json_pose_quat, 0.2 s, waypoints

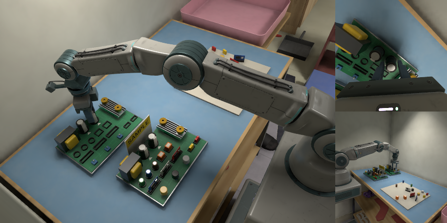R 761 151 55, 1 0 -100, 66 -75 1, 37. Base. Camera 164 503 774, 39 -52 -76, -84 -54 -6
{"arm": {"position": [0.761, 0.151, 0.055], "rotation": [0.002, 0.936, 0.351, 0.005], "gripper": 0.037}, "base": [0.000, 0.000, 0.000]}

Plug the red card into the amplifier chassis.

{"arm": {"position": [0.761, 0.151, 0.068], "rotation": [0.002, 0.936, 0.351, 0.001], "gripper": 0.043}}
